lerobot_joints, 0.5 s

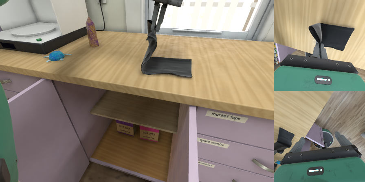R joints 109 13 -86 71 -75 104 -120, 642 -17 1156, 0 0 -100, 0 -100 0, 110. L joints 109 64 -100 113 97 -105 95, 497 381 1025, -9 19 -98, 72 -66 -20, 5. Torso joints 585. Camera 219 -20 1133, 36 71 -61, 88 -47 -2
{"right_j1.pos": 108.8, "right_j2.pos": 12.8, "right_j3.pos": -85.8, "right_j4.pos": 70.6, "right_j5.pos": -75.2, "right_j6.pos": 103.7, "right_j7.pos": -119.8, "right_grip.pos": 100, "left_j1.pos": 109.2, "left_j2.pos": 64.3, "left_j3.pos": -100.1, "left_j4.pos": 113.1, "left_j5.pos": 96.6, "left_j6.pos": -105.2, "left_j7.pos": 94.7, "left_grip.pos": 5, "t1.pos": 585.5}

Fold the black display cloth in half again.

{"right_j1.pos": 108.9, "right_j2.pos": 12.8, "right_j3.pos": -85.8, "right_j4.pos": 70.6, "right_j5.pos": -75.1, "right_j6.pos": 103.7, "right_j7.pos": -119.7, "right_grip.pos": 100, "left_j1.pos": 106.7, "left_j2.pos": 57.7, "left_j3.pos": -101.4, "left_j4.pos": 108.1, "left_j5.pos": 95.9, "left_j6.pos": -105.2, "left_j7.pos": 95.4, "left_grip.pos": 4, "t1.pos": 584.9}
